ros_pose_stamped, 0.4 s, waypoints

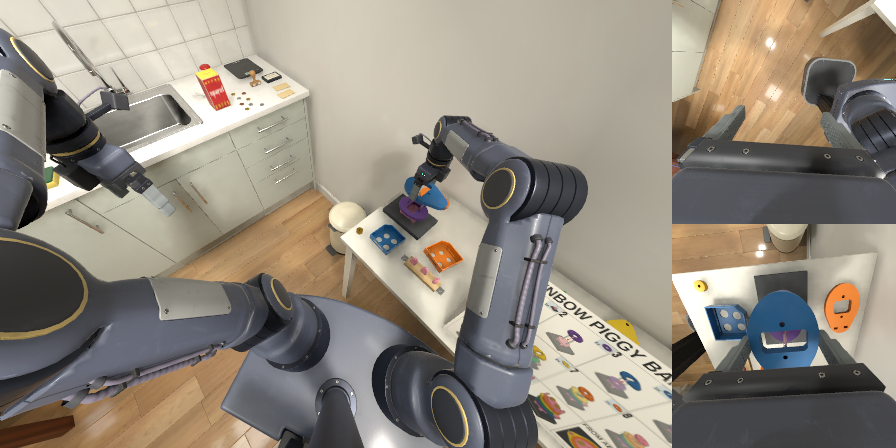R 611 -62 173, 0 0 -100, 88 -47 0, 94. L 150 470 411, 0 0 -100, 0 -100 0, 110. Base. Camera 37 27 750, 49 20 -85, 37 -93 0
right_pose: {position: {x: 0.6107, y: -0.0624, z: 0.1729}, orientation: {x: -0.858, y: -0.514, z: -0.001, w: 0.001}}
right_gripper: {position: 0.0939}
left_pose: {position: {x: 0.1502, y: 0.4700, z: 0.4112}, orientation: {x: 1.000, y: 0.000, z: -0.001, w: 0.001}}
left_gripper: {position: 0.1100}
base: {forward: 0.0000, left: 0.0000, turn_left: 0.000}

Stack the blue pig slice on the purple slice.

right_pose: {position: {x: 0.6101, y: -0.0626, z: 0.1398}, orientation: {x: -0.858, y: -0.513, z: -0.001, w: 0.001}}
right_gripper: {position: 0.0839}
left_pose: {position: {x: 0.1502, y: 0.4700, z: 0.4112}, orientation: {x: 1.000, y: 0.000, z: 0.000, w: 0.000}}
